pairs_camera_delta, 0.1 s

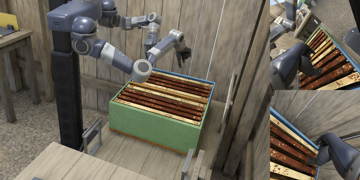R 283 -161 1563, 16 86 48, 41 -50 76, 38, tips 15 11 125, 15 83 126, 7 43 74, -10 40 66, -21 39 59. L 93 -214 1629, 12 91 40, 40 -41 82, 39, tips 15 -10 124, 15 -84 125, 6 -44 74, -10 -40 65, -22 -39 60. Base. Camera 983, 6 -85 -52

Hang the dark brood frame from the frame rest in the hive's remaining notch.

R: position x=-3 y=+0 z=+2 rotation rx=+0.0 ry=-0.2 rz=+0.2 grip=+9 thumb thumb_x=+0 thumb_y=-6 thumb_z=+0 index index_x=+0 index_y=+6 index_z=+0 middle middle_x=+0 middle_y=+0 middle_z=+0 ring ring_x=+0 ring_y=+0 ring_z=+0 little little_x=+0 little_y=+0 little_z=+1 | L: position x=-7 y=-1 z=+3 rotation rx=+0.1 ry=-0.1 rz=+0.3 grip=+8 thumb thumb_x=+0 thumb_y=+6 thumb_z=+0 index index_x=+0 index_y=-6 index_z=+0 middle middle_x=+0 middle_y=+0 middle_z=+0 ring ring_x=+0 ring_y=+0 ring_z=+1 little little_x=+0 little_y=+0 little_z=+0 | base forward=+0 left=+0 turn_left=+0.0
